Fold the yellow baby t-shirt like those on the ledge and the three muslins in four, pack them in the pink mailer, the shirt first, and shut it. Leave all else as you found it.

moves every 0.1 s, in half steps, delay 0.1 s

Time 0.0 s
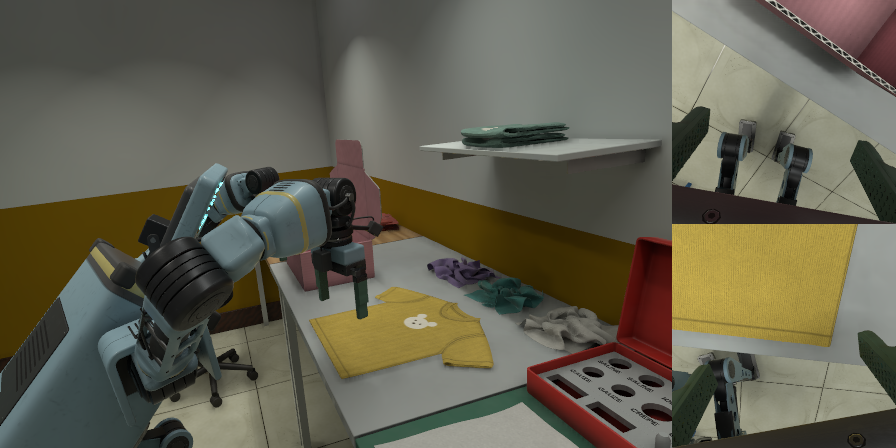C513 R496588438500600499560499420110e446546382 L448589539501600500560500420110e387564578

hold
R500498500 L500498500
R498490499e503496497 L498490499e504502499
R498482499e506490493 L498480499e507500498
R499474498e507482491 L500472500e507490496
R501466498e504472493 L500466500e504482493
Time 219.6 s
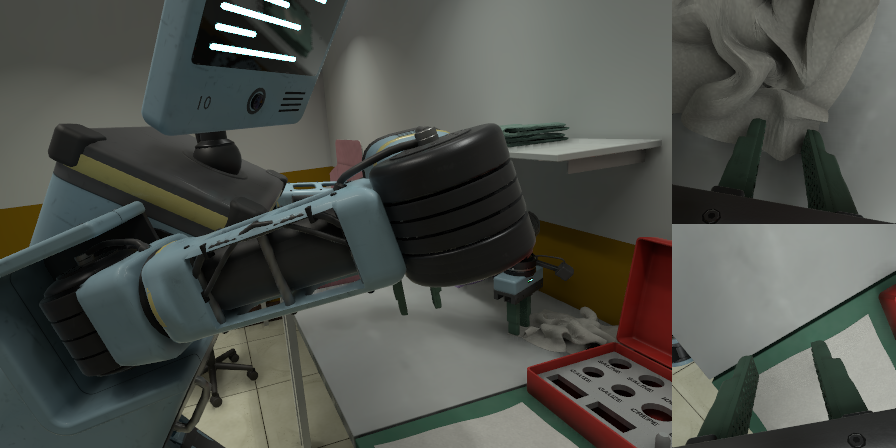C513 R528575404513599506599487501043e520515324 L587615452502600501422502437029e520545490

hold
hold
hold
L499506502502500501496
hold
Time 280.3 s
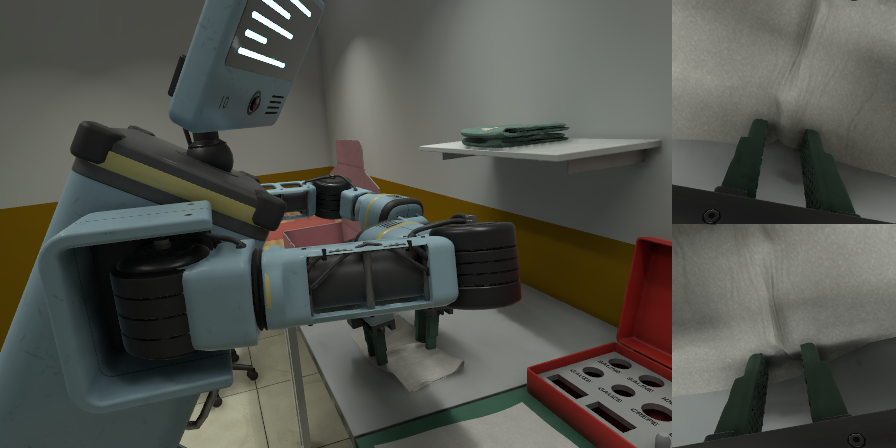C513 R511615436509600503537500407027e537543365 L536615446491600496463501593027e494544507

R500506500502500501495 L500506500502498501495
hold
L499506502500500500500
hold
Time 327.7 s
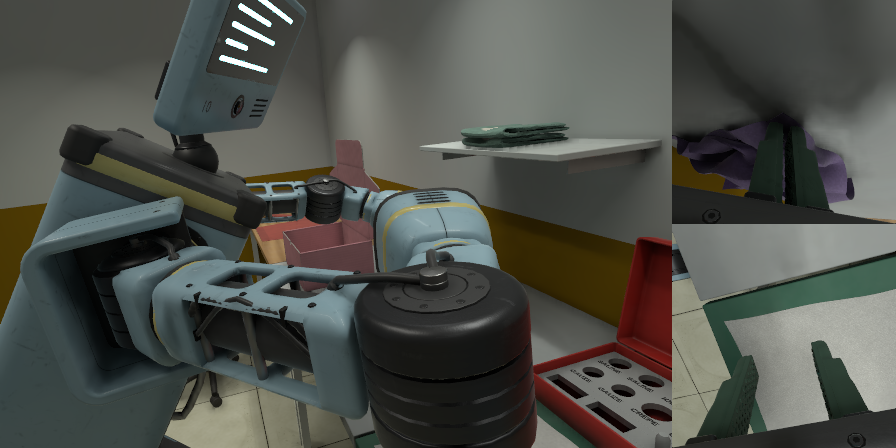C513 R523588382499600500596501529043e513534305 L574613520523581554408499540004e489545505

L478508483496500501500
L475508478
L472508474495500503500
L471508471
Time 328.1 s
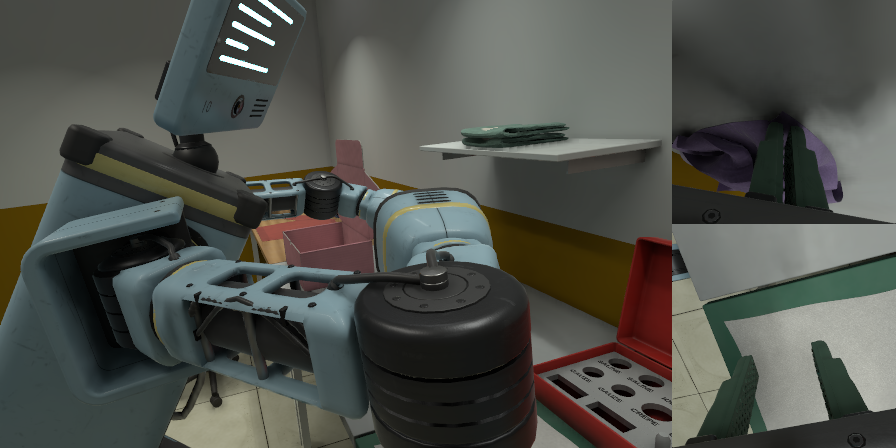C513 R523588382499600500596501529043e513534305 L570613517524581553408500540004e487542509

L470506467495500503500e497486512
L469506462495500503500e498486508
L468506458495498505500e499488502
L469506454495498505500
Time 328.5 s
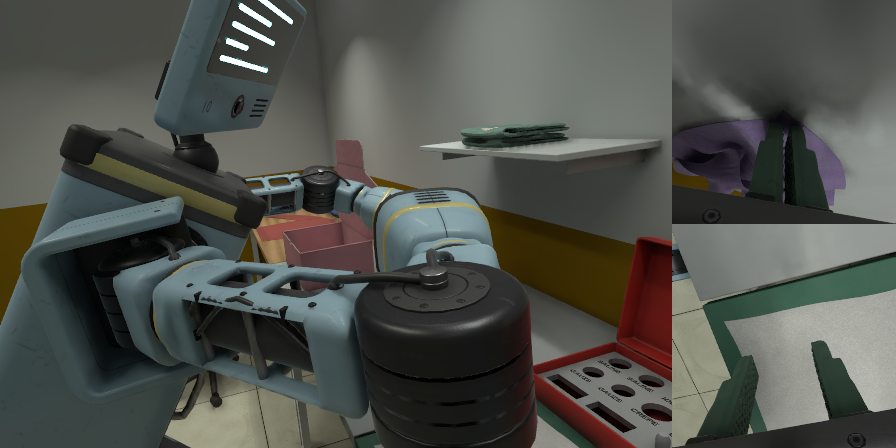C513 R523588382499600500596501529043e513534305 L564613510523583551408501540004e486539512

L469506446493498504500
L470506442493498504500
L472506436493498504500
L472506430493500504500
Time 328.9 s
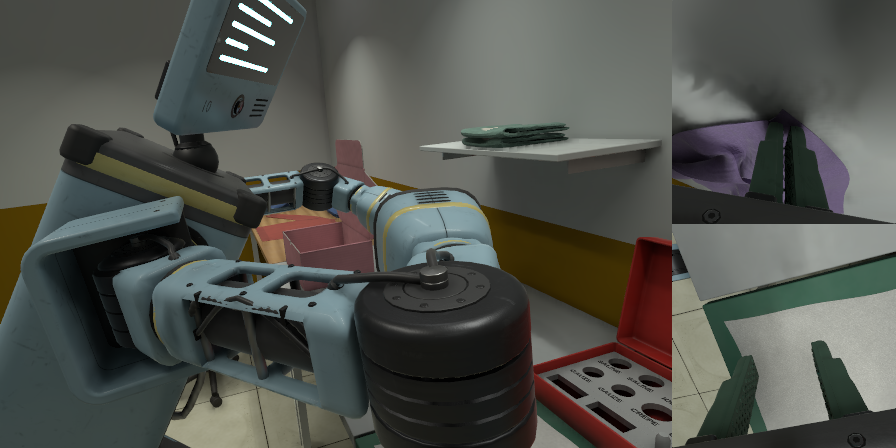C513 R523588382499600500596501529043e513534305 L558614500520586548408500539004e486538512

L473506426493500504500
L473506426493498504500
L474506422491498504500e512500470
L476506423490498506500
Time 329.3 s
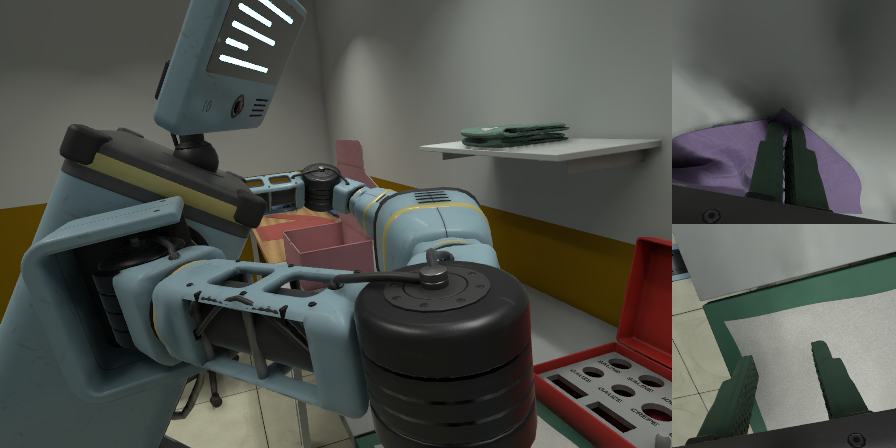C513 R523588382499600500596501529043e513534305 L553614484518588543408500538004e488538508

L475506425492498506500
L473506426493498504500
L472506428493498504500
L474504428493498504500
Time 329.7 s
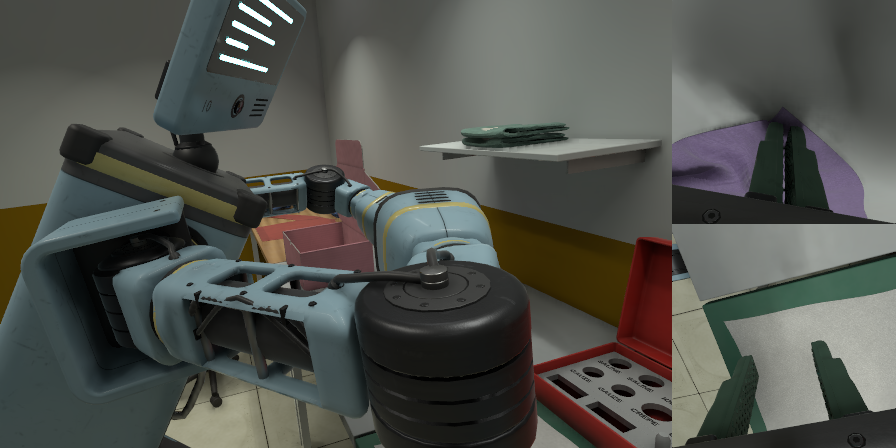C513 R523588382499600500596501529043e513534305 L548614469515591538407500537004e490538501

L476504431493498502500
L475504433493498502500e507500469
L476504435493498502500
L478504438493496502500
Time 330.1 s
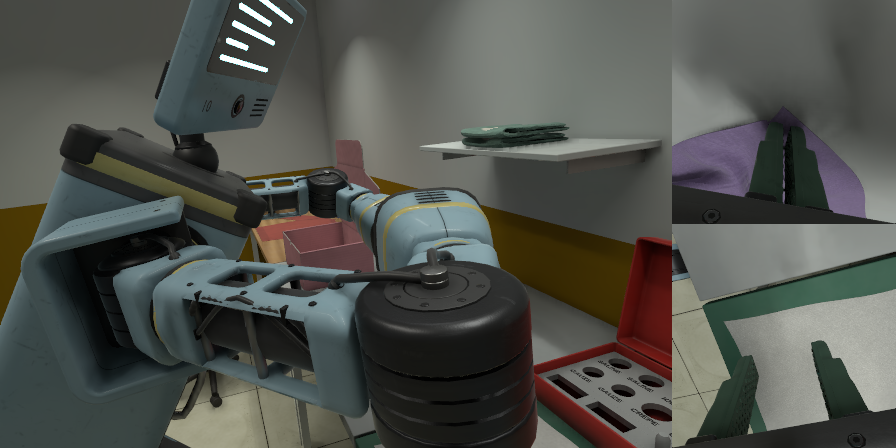C513 R523588382499600500596501529043e513534305 L543614454513593534406500535004e492539495

L479504440495496503500
L481504443495498503500
L481504447495500503500
L482504451495498503500
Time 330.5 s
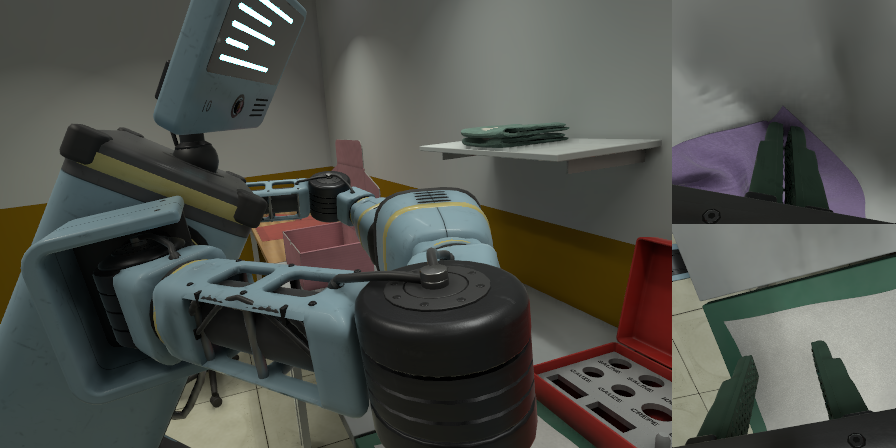C513 R523588382499600500596501529043e513534305 L539614441511595531406500533004e493541487

L485504456495498503500
L487504459495498503500
L487504463
L490504470498500501500e502500478
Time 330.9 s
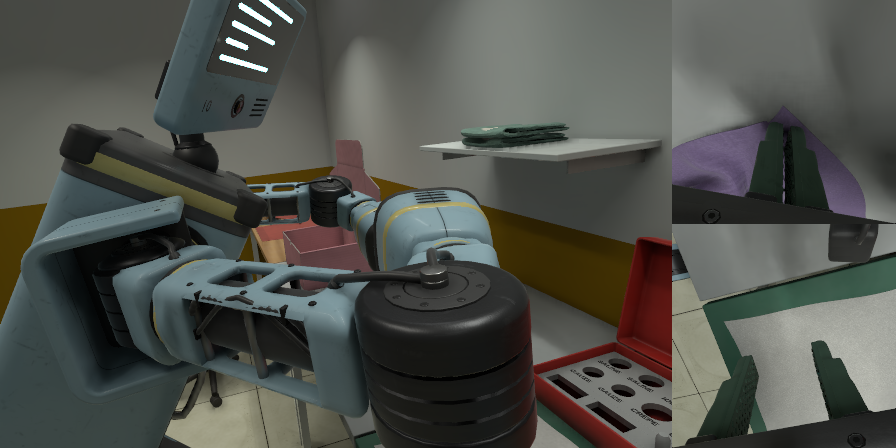C513 R523588382499600500596501529043e513534305 L536614432509596527405500532004e494542482

hold
L497504495
hold
hold
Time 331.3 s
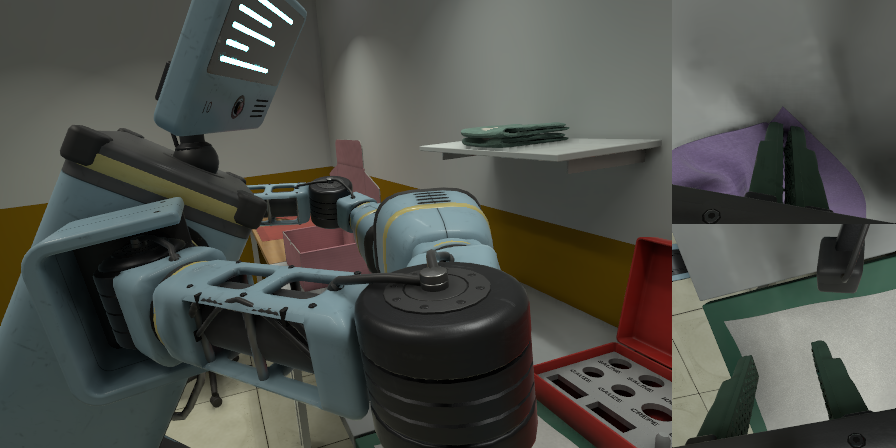C513 R523588382499600500596501529043e513534305 L535614428509596526405500532004e494542479

R500502500 L498498499498498499504
L498490499498496501505
R501502502 L498482501498496501500
L496478505498496501500
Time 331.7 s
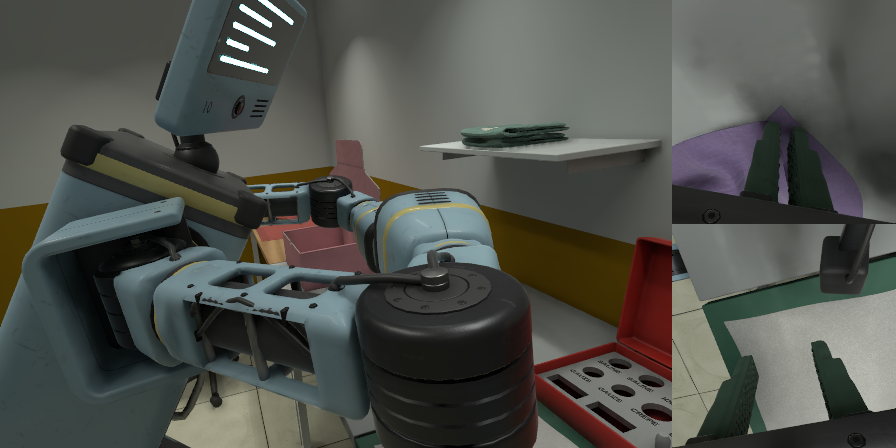C513 R523588382499600500596501529043e513534305 L535613428508596525405500530008e494542480

R501502502 L496478507498496501500
R503504505 L493480509496494501508
R504506507 L491482516496488501500
R506506510 L491484526494484500507
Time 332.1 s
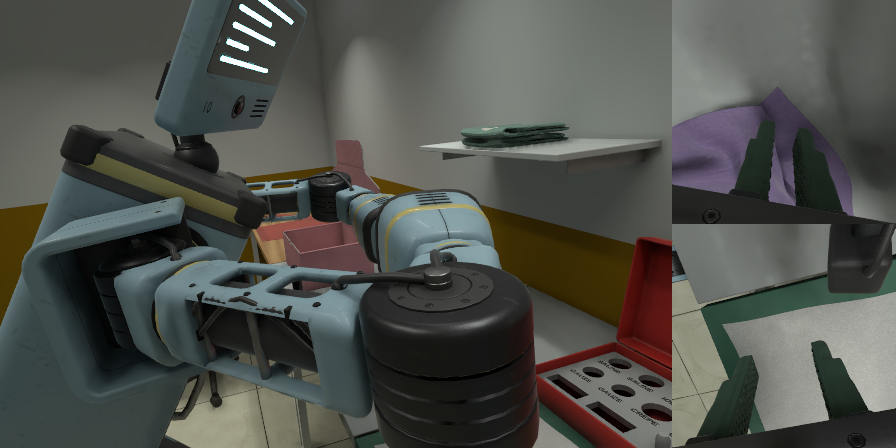C513 R523589382499600500596501529043e514534305 L534609429506597523404500526016e494539483

R509510519 L484484541492482500500
R512514532 L480484557492480500507e489486568
R518520549 L476486570493478502500e482486578
R522524562 L474488580491478502508e473488590
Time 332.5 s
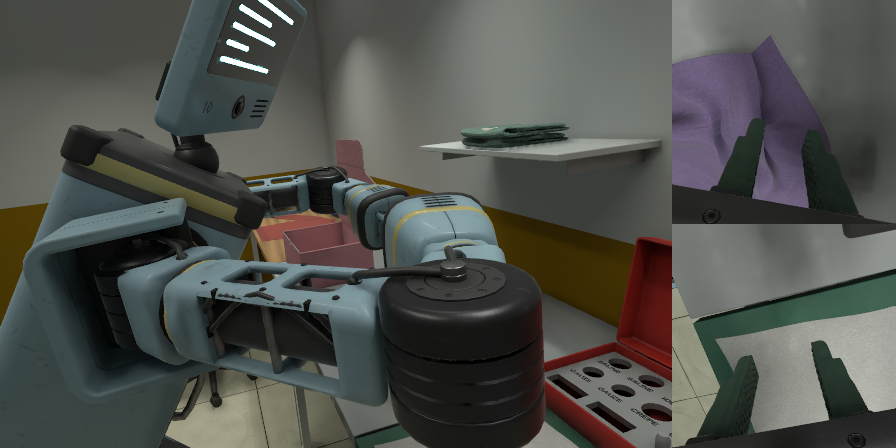C513 R525591388499600500596501529043e517535309 L530605439503598518401501512030e492537494

R525528575 L473490582491478502500
R527530582 L474492578491478502504
R526532580 L479498569491480502500
R523528575 L483500560494482500500
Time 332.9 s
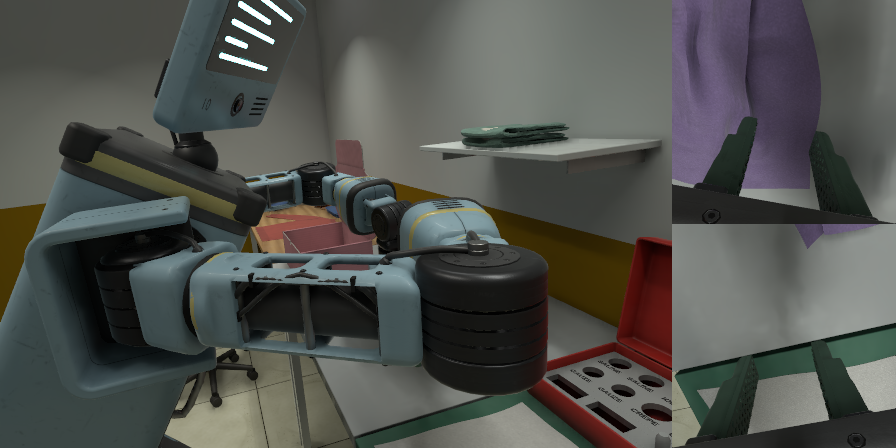C513 R531598404499600500596501529043e525537325 L524603457500599512400500496042e485536513

R516526563 L484504551494484500500
R512524553 L485506546494486500500
R509522544 L488508542494488500500
R506518537 L489510539494488498500e474502534
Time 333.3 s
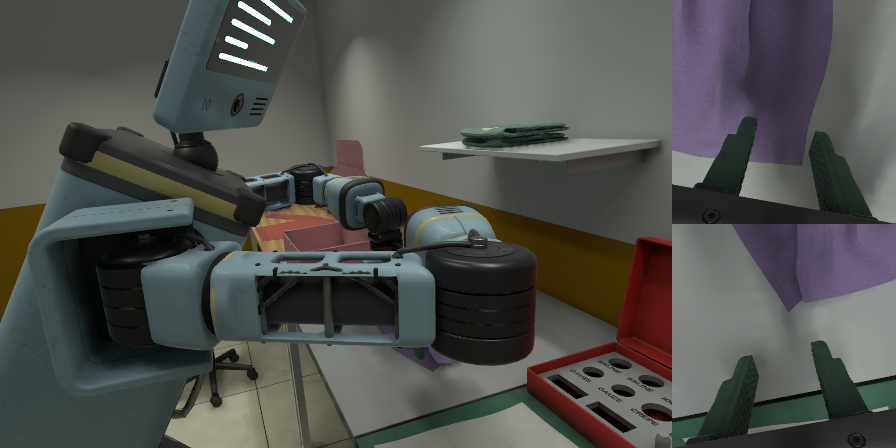C513 R534603417499600500596501529043e529541339 L521604467499600506401500484042e478537526

R505516533e505504533 L490514535494490498500
R504516530e505502528 L491514531496490499500
R503514526500500500500 L492514527496490499500
R500512521 L494514523496492499500
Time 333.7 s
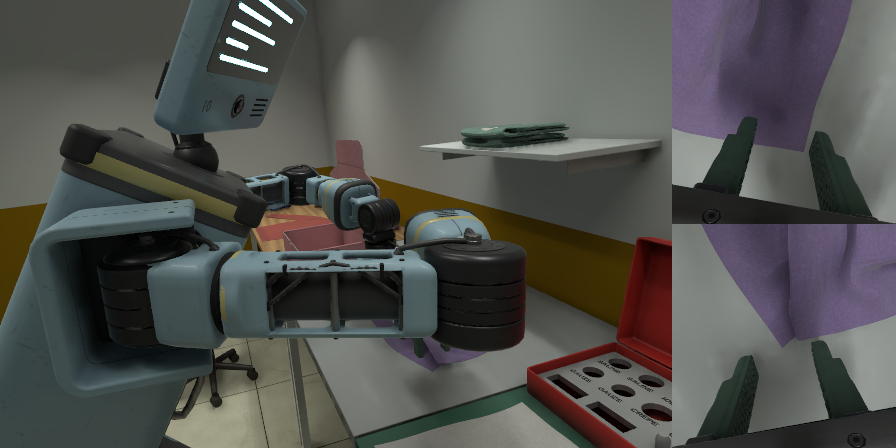C513 R535607424499600500596501529043e531543347 L519607475500600503403500476042e472539533

R500510516 L495512519496494501500
R501508513 L496512513498494501500
R500506506 L498506508
hold
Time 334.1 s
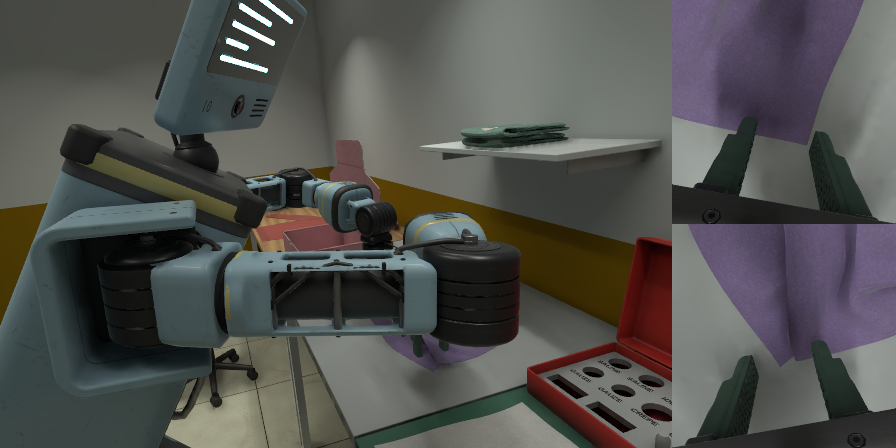C513 R535609428499600500596501529043e531544351 L518610479499600500404499472042e469541536

hold
hold
R516508502500500500505 L503510503
R531518502501500498507 L505518505501500498500
R528524504 L503522505
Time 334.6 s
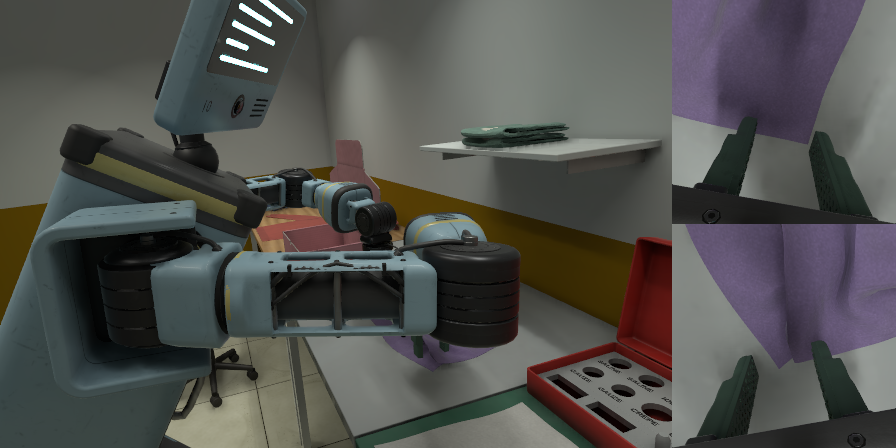C513 R536610428499600500596500529045e531545351 L518610479499600500404500472042e469541537

R518524503 L501522504
R510520503 L501520502
R504516501 L502514501
R500510500
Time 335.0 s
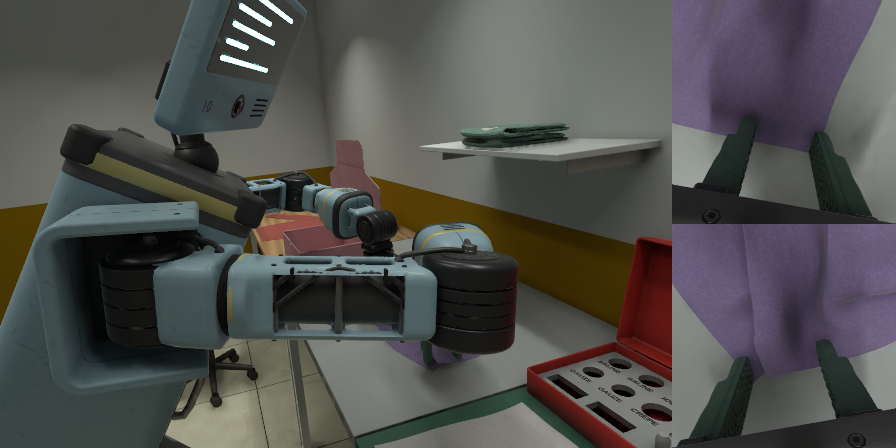C513 R541615428500600500596500529050e531547352 L518615480500600501404500472042e468543537

R498504499500500500507 L498502499
R497504497
R495504496499500502513 L500502500
R495504496
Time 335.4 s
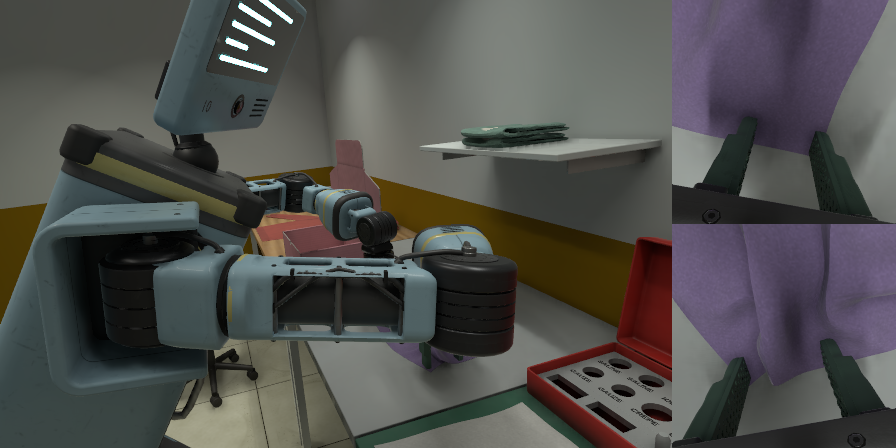C513 R540615428500600500596500529057e531548352 L518615480500600501404500472042e468544537

R492504498500500500506
R490504497
R492504498499500502506
R492504498
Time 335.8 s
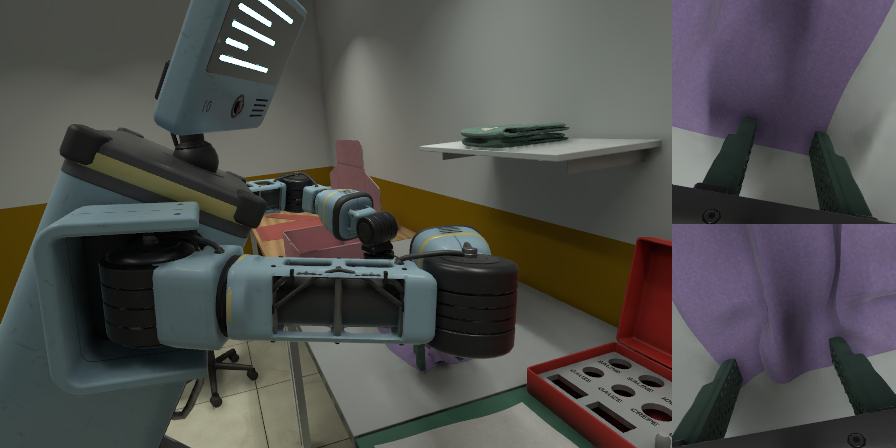C513 R539615428501600500596499529069e531548352 L518615480500600501404500472042e468544536

R492504498500500500507
R493504496
R493504496499500502506
R492504498
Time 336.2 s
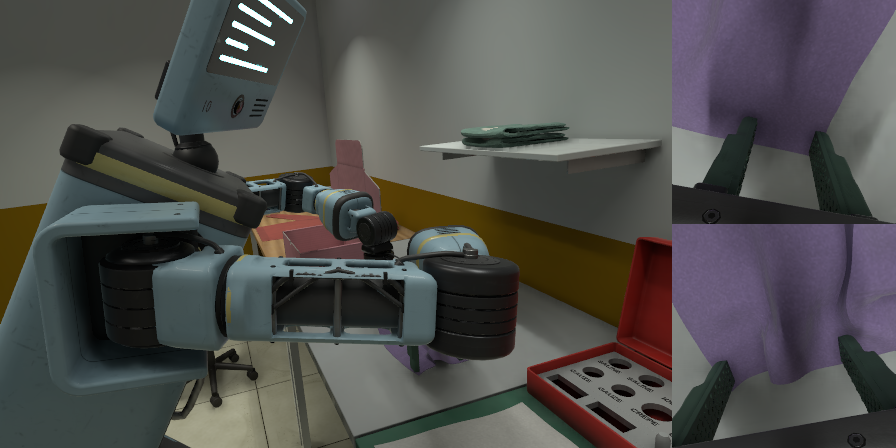C513 R538615428501600500596499529082e531548351 L518615480500600501404500472042e468544536

R490504497500500500506
R490504497
R493504496
hold
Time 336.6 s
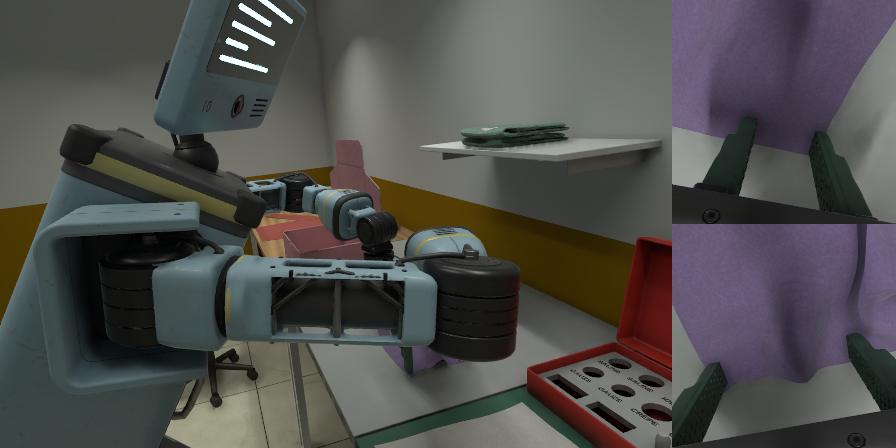C513 R536615427501600500596499529094e530548351 L518615480500600501404500472042e468544536

hold
hold
R498492499499496502500
R496482499499494502490e502484501
R488478499499496502474
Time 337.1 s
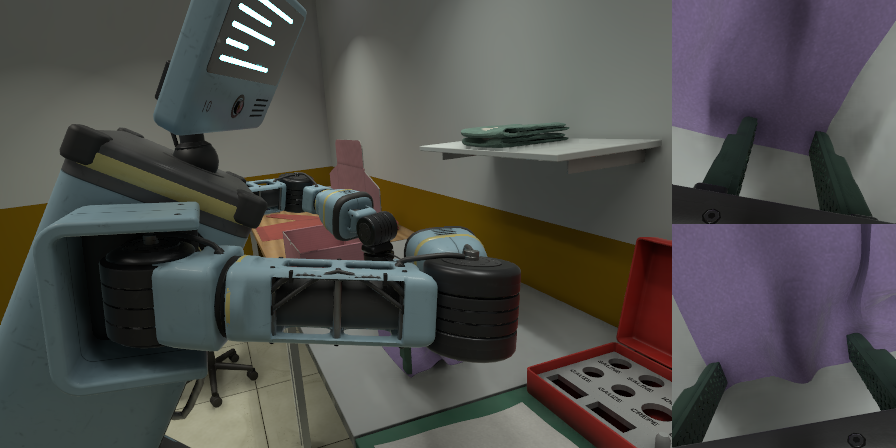C513 R535615427500600500595500530094e530548350 L519615480500600501404500472042e468544536

R476486495499498502460
R473494492500500500469
R473502492
R482510497
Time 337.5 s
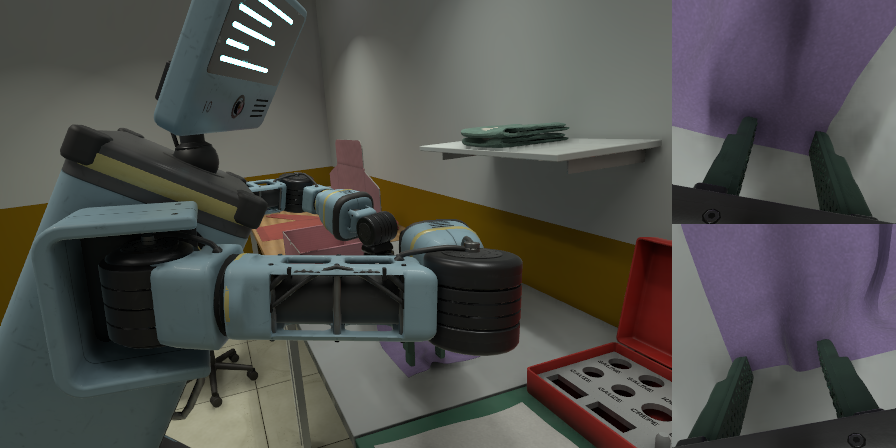C513 R531612426499600500595501532044e531546349 L519615480500600501404500472042e468544537

R492518500
R498520499 L500504500
R500516500
R500508500
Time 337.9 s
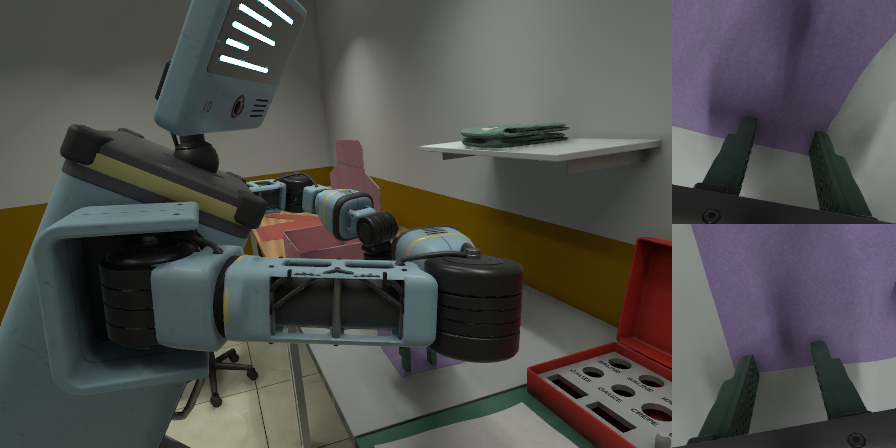C513 R529615425499600500595501532042e530547349 L519615480500600501404500472042e468544537

L500506500
R500504500
R500504500499500502494 L500506500499500502494
hold
L500506500500500500494
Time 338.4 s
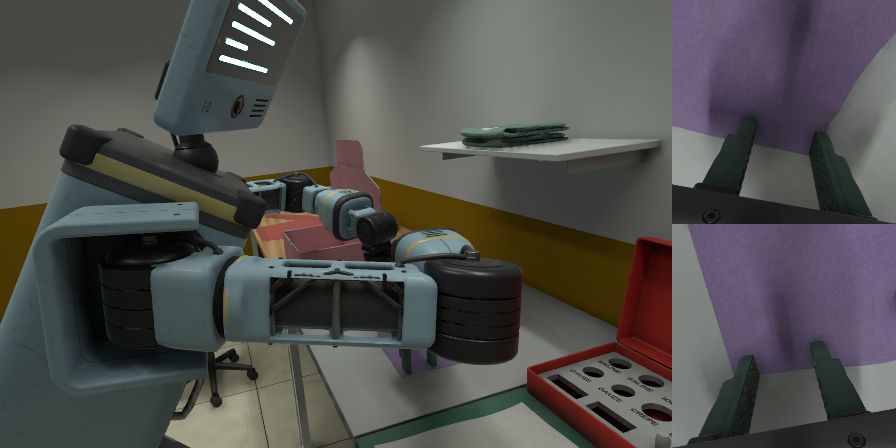C513 R529615425500600500595500532036e530548349 L519615480500600500404500472042e469544536

hold
hold
R500504500500500500497 L500506500499500502497
hold
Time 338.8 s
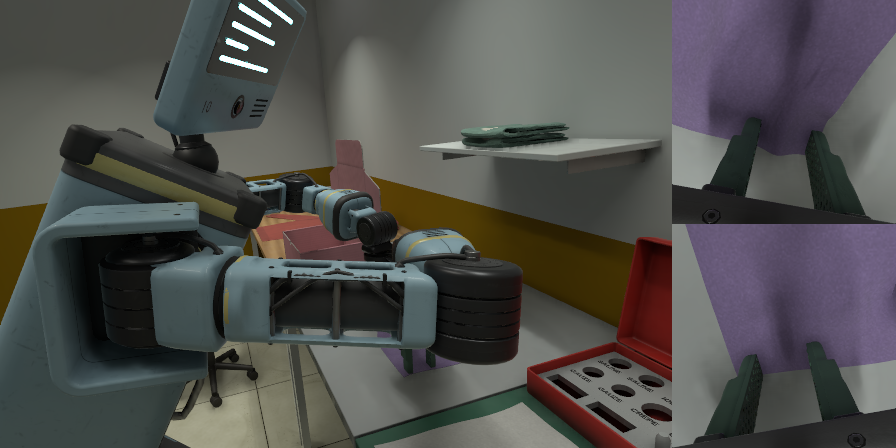C513 R529615425500600500595500532036e530548349 L519615480500600500404500472036e468544537

hold
R498504499499500502496 L498506499500500500495
hold
hold
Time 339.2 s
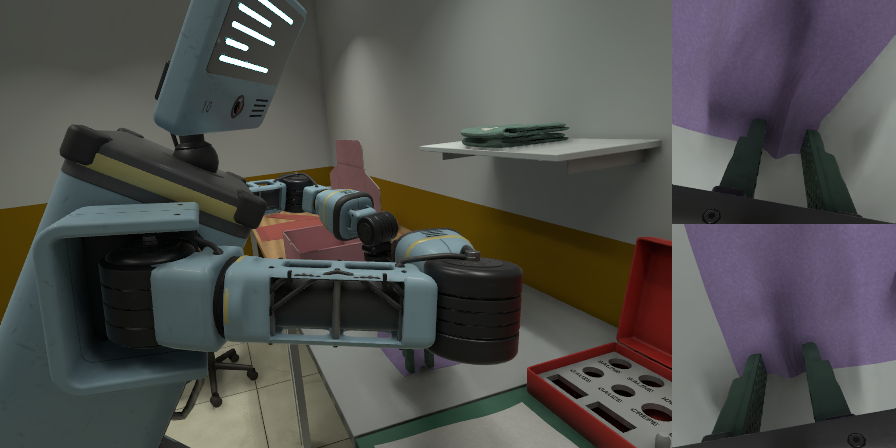C513 R529615425500600500595500532029e530548349 L519615480500600500404500472028e468544537

hold
hold
R500506500500500500495 L500506500499500502497
hold
hold
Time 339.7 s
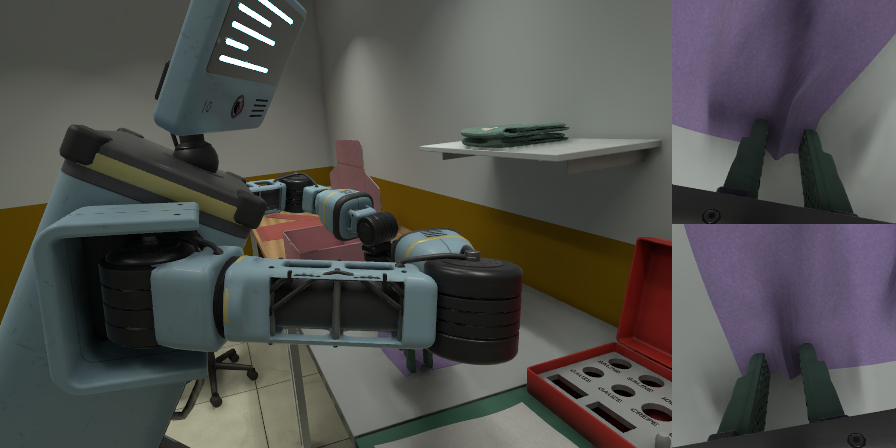C513 R529615425500600500595500532024e530548349 L519615480500600500404500471025e468544537

R500506500500500500497 L499506502500500500495
hold
hold
R500506500499500502495 L500506500499500502496
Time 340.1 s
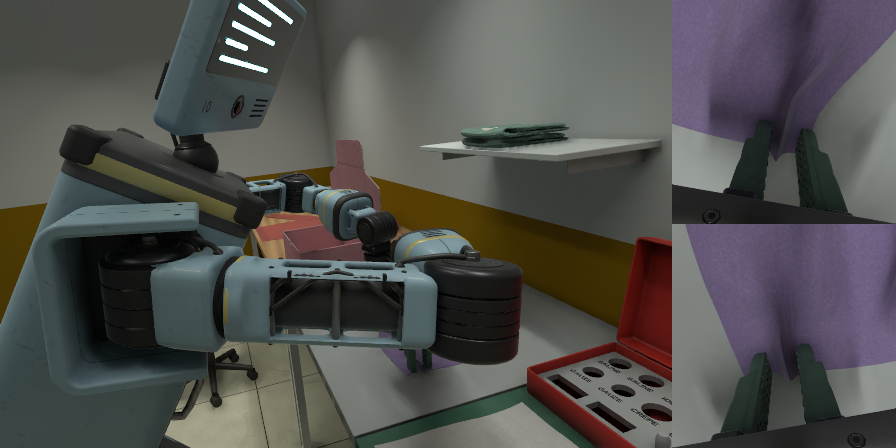C513 R529615425501600500595499532021e530548349 L519615480500600500404500471021e468544537

hold
hold
R500506500500500500496 L498506499500500500496
hold
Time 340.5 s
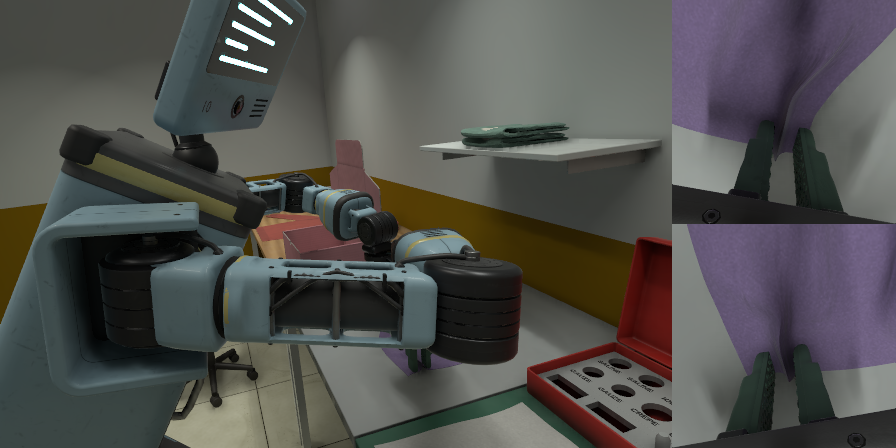C513 R529615426500600500595500532013e530548349 L519615480500600500404500471013e468544537

hold
R498506499500500500494 L500506500499500502494
R498506499500500500494 L500506500499500502494e503496497
L498506501500500500495
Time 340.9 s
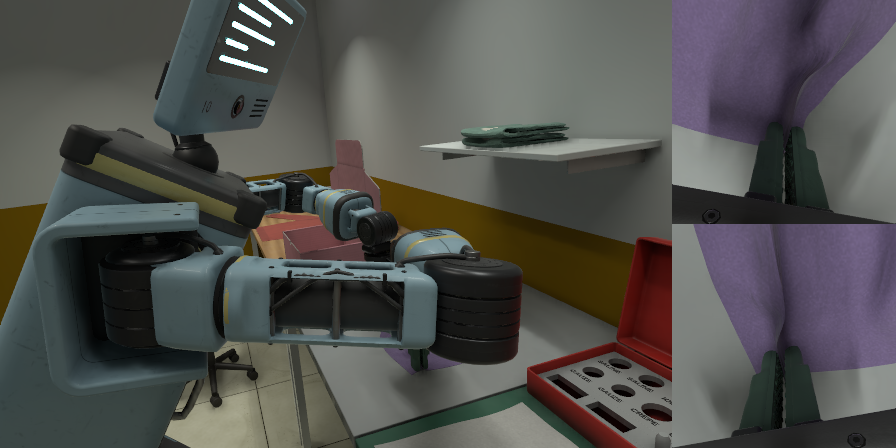C513 R529615426501600500595499532005e530548349 L519615480500600500404500471004e468544537

R501506498
hold
L500506500
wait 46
R499496498499500502500 L496496499
